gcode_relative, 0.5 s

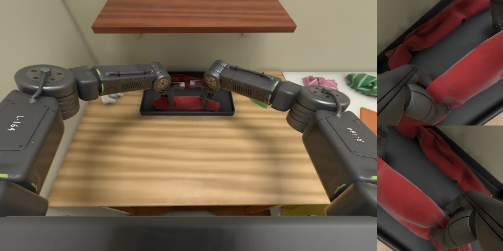R 598 -65 881, -31 9 -95, 95 1 -31, 2, tips 14 34 103, 18 48 104, 3 49 105, -10 45 102, -24 46 92. L 596 75 875, -31 -9 -95, -95 0 31, 2, tips 14 -33 104, 16 -49 105, 4 -48 104, -10 -50 101, -23 -55 92. Base. Head 0 57. Camera 122 1 1437, 54 0 -84, 0 -100 0

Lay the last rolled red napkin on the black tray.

T1 G91 G1 X3.9 Y-0.8 Z5.2 A-0.6 B4.3 C0.0 S0.0
T1 M100 (thumb) 0.0 1.2 -0.7
T1 M100 (index) -0.6 -1.0 -0.1
T1 M100 (middle) 0.1 -1.1 -0.7
T2 G91 G1 X3.4 Y0.5 Z1.8 A0.4 B4.6 C0.4 S0.0
